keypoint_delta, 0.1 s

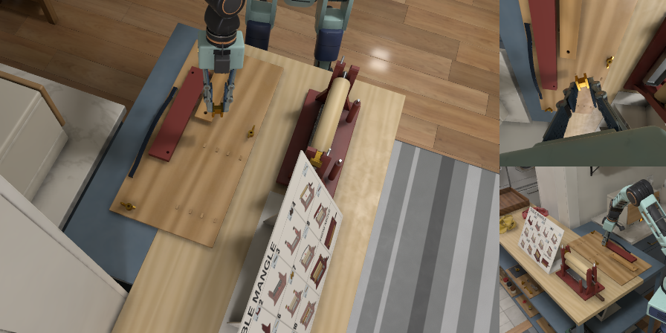R -24 962 603, -4 96 -26, 99 6 9, 26. Base. Camera 1108, 5 91 41, 100 -5 0

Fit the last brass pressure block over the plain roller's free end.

R539469511507498494483501503 B500500500
